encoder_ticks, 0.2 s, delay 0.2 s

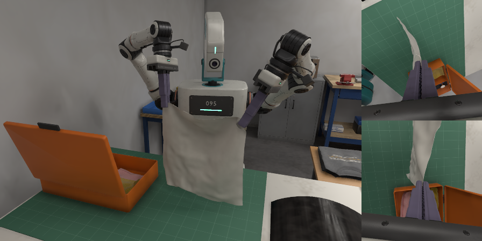R joints 160 27 -126 86 -39 88 -25, 437 -147 361, 25 9 -96, 91 -37 21, 2. L joints 123 21 -95 42 -48 103 99, 550 123 346, 2 -46 -89, 91 -36 21, 2. Torso joints 403. Base. Camera 1319 63 629, -92 -16 -34, -17 99 -1
3871,2350,612,3023,1606,3045,1765,2,3452,2285,968,2529,1502,3223,3171,2,403,0,0,2048

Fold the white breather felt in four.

3824,2415,693,3123,1560,3039,1852,0,3439,2377,963,2694,1509,3183,3226,4,403,0,0,2048
